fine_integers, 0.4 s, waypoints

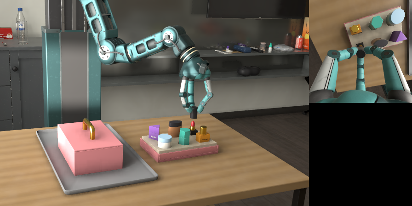R 510 261 120, 26 -7 -96, -66 -74 -13, 18, tips 0 -17 152, 16 9 152, -14 8 152. Base. Camera 1623 -352 514, -88 38 -29, 38 92 5
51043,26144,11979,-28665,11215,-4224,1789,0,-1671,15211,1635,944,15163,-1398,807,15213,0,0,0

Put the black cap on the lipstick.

51128,26219,11571,-28618,11167,-4254,357,0,-1071,14911,835,344,14763,-598,307,14713,-13,0,0
